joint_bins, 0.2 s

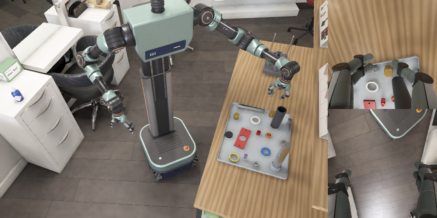R joints -49 31 119 22 -68 -34, 157 -336 818, 0 0 -100, 64 77 0, 126, tips 0 -75 146, 12 74 147, -12 74 147. L joints 11 50 75 -135 97 20, 416 585 957, -11 5 -99, 84 53 -7, 37, tips 0 28 145, 12 -27 147, -12 -26 147. Torso joints 850. Base. Camera 1171 -368 2129, -61 19 -77, 37 93 -6

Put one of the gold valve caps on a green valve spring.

128 128 128 128 128 128 255 128 128 128 128 128 128 128 128 128 128 128 127 128 128 128 75 128 128 128 128 128 128 128 128 128 128 128 128 128
